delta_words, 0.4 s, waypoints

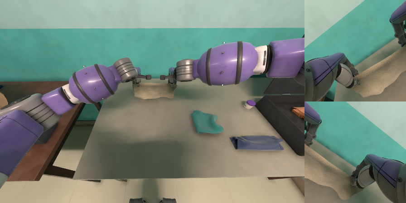R 106 372 465, 0 98 20, 0 -20 98, 0, tips 15 35 125, 22 51 126, 4 50 125, -12 47 122. L -80 371 466, 0 98 21, 0 21 -98, 1, tips 15 -34 125, 21 -51 126, 4 -50 126, -12 -47 122. Base. Head 0 49. Camera 520, 0 75 66, 100 0 0

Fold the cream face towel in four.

R down 12 near 6 tipaway 2 close 1t504533486i497482492m500492496r500501500 L down 12 near 6 tipaway 2 close 1t504469487i498519491m501510495r500499500 B500500500
